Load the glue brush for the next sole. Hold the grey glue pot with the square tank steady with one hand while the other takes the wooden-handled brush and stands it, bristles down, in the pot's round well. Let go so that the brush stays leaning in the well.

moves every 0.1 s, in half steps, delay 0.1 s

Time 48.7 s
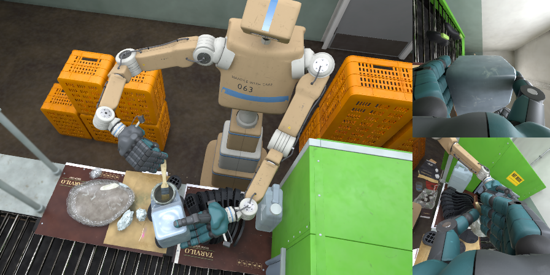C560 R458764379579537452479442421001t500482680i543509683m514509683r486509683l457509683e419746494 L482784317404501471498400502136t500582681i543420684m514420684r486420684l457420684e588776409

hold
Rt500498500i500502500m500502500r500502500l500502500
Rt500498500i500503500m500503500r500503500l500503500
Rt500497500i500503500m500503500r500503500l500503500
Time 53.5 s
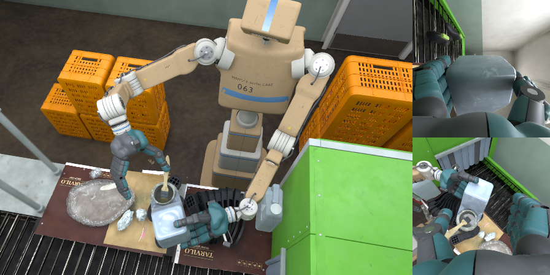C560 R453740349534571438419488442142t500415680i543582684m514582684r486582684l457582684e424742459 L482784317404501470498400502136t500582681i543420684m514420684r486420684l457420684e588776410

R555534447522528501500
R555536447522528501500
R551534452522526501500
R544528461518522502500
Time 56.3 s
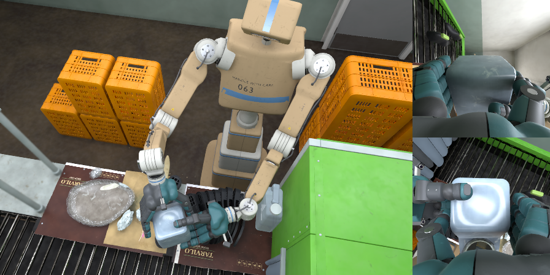C560 R471774325516585451404500470142t500415680i543582684m514582684r486582684l457582684e460765426 L482784317404501471498400502136t500582681i543420684m514420684r486420684l457420684e588776410

Rt500505500i500495500m500495500r500495500l500495500
Rt500511500i500489500m500489500r500489500l500489500
Rt500512500i500488500m500488500r500488500l500488500
Rt500511500i500489500m500489500r500489500l500489500
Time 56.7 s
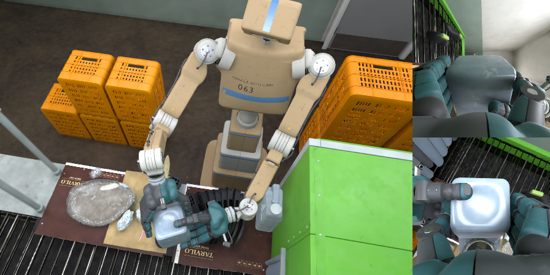C560 R470774325516586451404500471130t500420681i543576684m514576684r486576684l457576684e460765426 L482784317404501471498400502136t500582681i543420684m514420684r486420684l457420684e588776410

Rt500511500i500488500m500488500r500488500l500488500
Rt500499500i500488500m500488500r500488500l500488500
Rt500497500i500488500m500501500r500501500l500501500
Rt500509501i500499500m500499500r500499500l500499500
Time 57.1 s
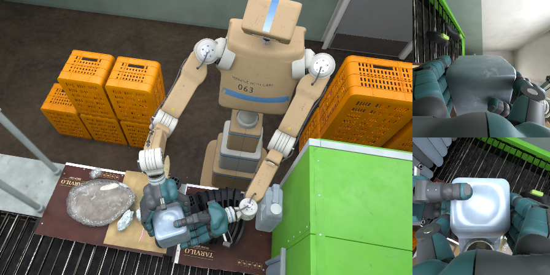C560 R470774325515586451404500471115t500424680i543565683m514565683r486565683l457565683e460765426 L482784317404501471498400502136t500582681i543420684m514420684r486420684l457420684e588776410

Rt500521502i500498501m500498501r500498501l500498501
Rt500528501i500492501m500494501r500494501l500494501 L503490509
Rt500525501m500492501r500492501l500492501
Ri500488501m500490501r500490501l500490501
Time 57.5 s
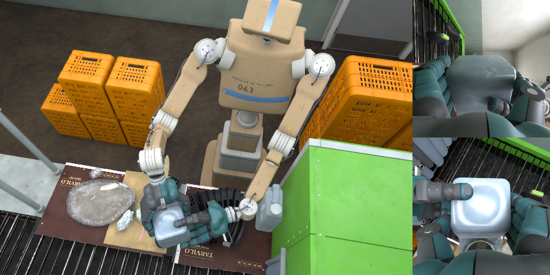C560 R471774325516586451404500470113t500428681i543567684m514567684r486568684l457568684e460766426 L482784317404501471498400502136t500582681i543420684m514420684r486420684l457420684e588776410

Rt500522501
hold
hold
L505492509500500500500
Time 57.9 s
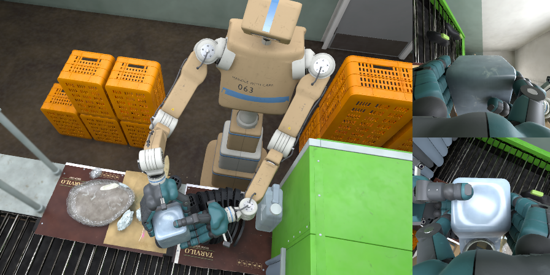C560 R471774325516586451404500470113t500428681i543567684m514567684r486567684l457567684e460766426 L482784317404501470498400502136t500582681i543420684m514420684r486420684l457420684e588776410

hold
hold
hold
Lt500491502i500504501m500506501r500506501l500506501
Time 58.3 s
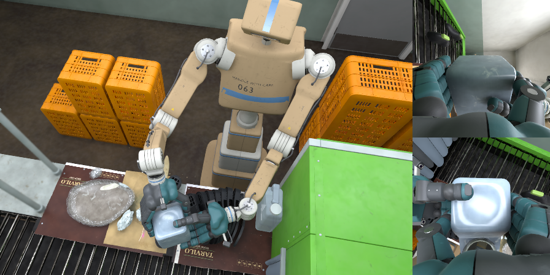C560 R471774325516585450404501470113t500428681i543567684m514567684r486567684l457567684e460766426 L482784317405502470497400503136t500582681i543420684m514420684r486420684l457420684e588776410

Lt500499500i500501500m500501500r500501500l500501500
Lt500501500i500499500m500499500r500499500l500499500
Lt500501500i500499500m500499500r500499500l500499500
Lt500502501i500498501m500498501r500498501l500498501
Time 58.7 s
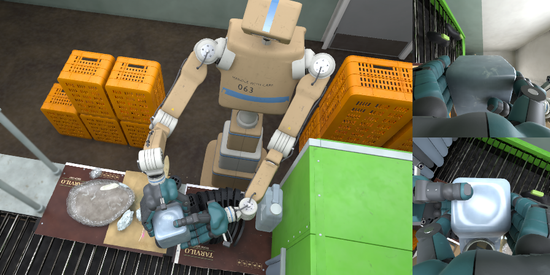C560 R471774325516585450405501470113t500428681i543567684m514567684r486567684l457567684e460766426 L482784317405502470497400503140t500584681i543418684m514418684r486418684l457418684e588776410

Lt500502501i500498501m500498501r500498501l500498501
Lt500505501i500495501m500494501r500494501l500494501
Lt500508501i500496501m500491500r500491500l500491500
Lt500507500i500494500m500491500r500491500l500491500
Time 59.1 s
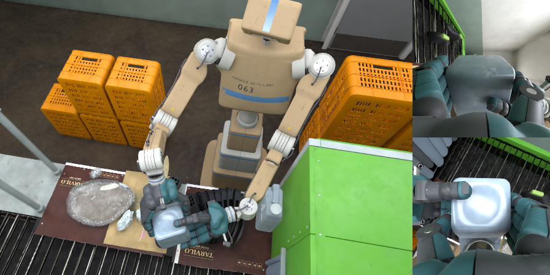C560 R470775325516585450404501471113t500428681i543567684m514567684r486567684l457567684e460766427 L482784317404501470498400502149t500588682i543413684m514413684r486413684l457413684e588776410

L503494509t500506499i500496499m500493499r500493499l500493499
Lt500504499m500495499r500495499l500495499
hold
Lt500502499i500501500m500499500r500500499l500500499
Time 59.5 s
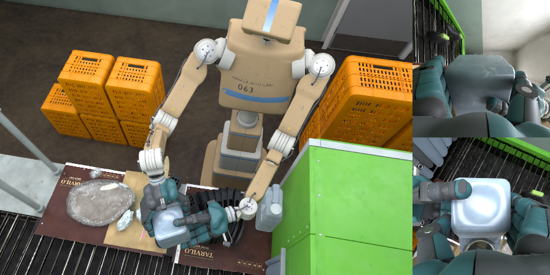C560 R471775325516585450404500471113t500428681i543567684m514567684r486567684l457567684e460766427 L482783317404502470498400502157t500595681i543406684m514406684r486406684l457406684e588776410

Lm500501500r500501500l500501500
hold
Lm500501500r500501500l500501500
R497492503
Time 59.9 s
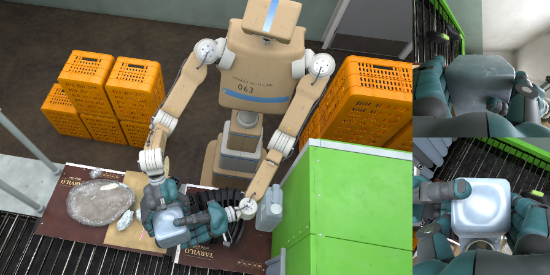C560 R471775325516585450404500471113t500428681i543567684m514567684r486567684l457567684e460766427 L482784317405501470498400502157t500596681i543406684m514406684r486406684l457406684e588776410

R485492499
R470492494
R453492487503500501500
R435492485
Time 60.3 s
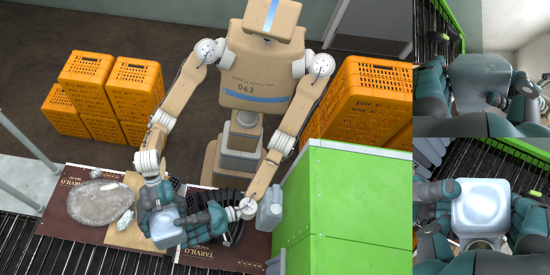C560 R466775323516585450405501470113t500428681i543567684m514567684r486567684l457567684e459764427 L482784317405501470498400502157t500596680i543407684m514407684r486407684l457407684e588776410

R422490483501502502500
R414494486501506502500
R411498495501512502500
R416502508501520502500
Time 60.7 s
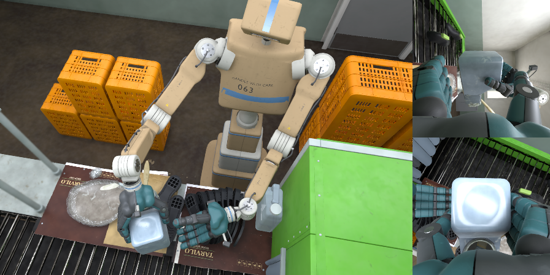C560 R448775319515586451404501472113t500428681i543567684m514567684r486567684l457567684e454756426 L482784317405502470498400502157t500596680i543407684m514407684r486407684l457407684e588777410

R424506525501530502500
R435512538501536502500
R446516545501538502500
R452516545501538502500
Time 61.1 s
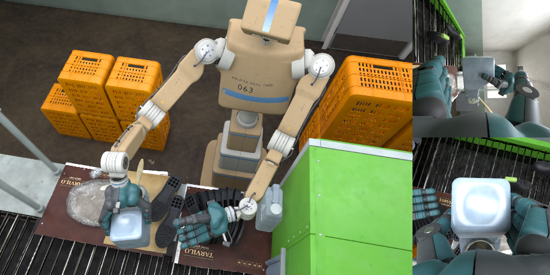C560 R432779324504586450400501494113t500428681i543567684m514567684r486567684l457567684e447756431 L482784317405502470498400502157t500596680i543407684m514407684r486407684l457407684e588777410

R455516546501536502500
R455516546501536502500
R455516546503536501500
R455518546503536501500
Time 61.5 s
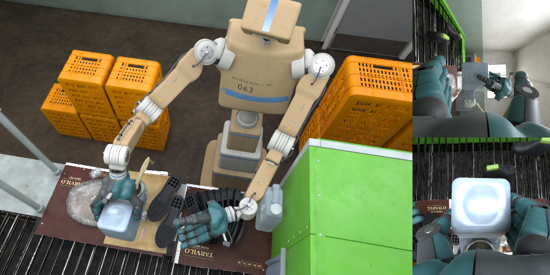C560 R422784332491586450402500519113t500428681i543567684m514567684r486567684l457567684e443762440 L482784317404501470498400502157t500596680i543407684m514407684r486407684l457407684e588777410

R452518545502536499500
R451522543502536499500
R449524541503536501500
R447528542501536502500
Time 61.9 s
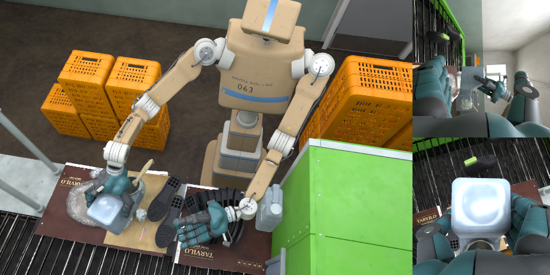C560 R410790342476586455412501548113t500428681i543567684m514567684r486567684l457567684e440765447 L482784317404502470498400502157t500596680i543407684m514407684r486407684l457407684e588776410

R444530541500536500500
R444534541502536499500
R444536539503536501500
R443536537503536501500
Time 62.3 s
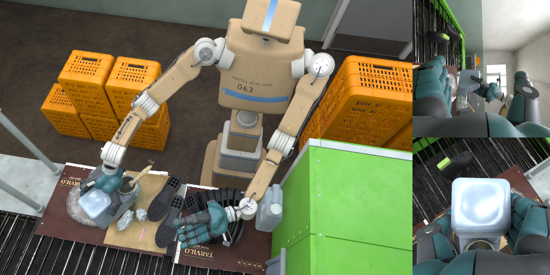C560 R397799350465586464428501570113t500428681i543567684m514567684r486567684l457567684e438767452 L482784317405502470498400502157t500596680i543407684m514407684r486407684l457407684e588776410

R443536537500536500500
R443536537500536500500
R441538538501538502500
R445540536501536502500
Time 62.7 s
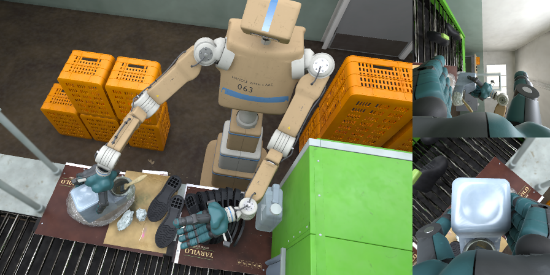C560 R383809357457587474450501587113t500428681i543567684m514567684r486567684l457567684e438768453 L482784317405502470498400502157t500596680i543407684m514407684r486407684l457407684e588776410

R449548535502534499500
R458556530502528499500
R472558523501520502500
R485558518501514502500
